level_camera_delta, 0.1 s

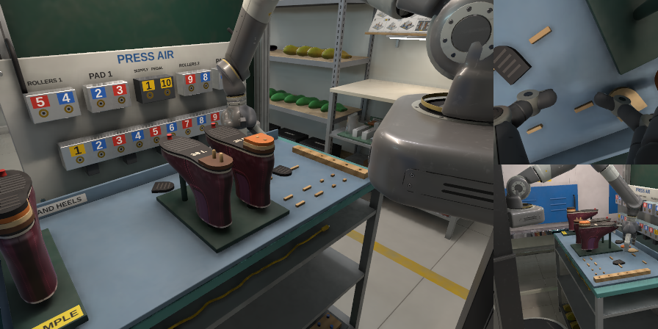R -21 420 949, 8 99 -9, -99 7 -13, 53, tips 0 -39 162, 30 125 157, 0 37 164, -30 123 158. Base. Camera 479, -1 42 91, 100 2 0

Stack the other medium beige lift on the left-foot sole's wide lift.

R456504513505465506500t500500499i500501500m500500500r500503497 B500500500
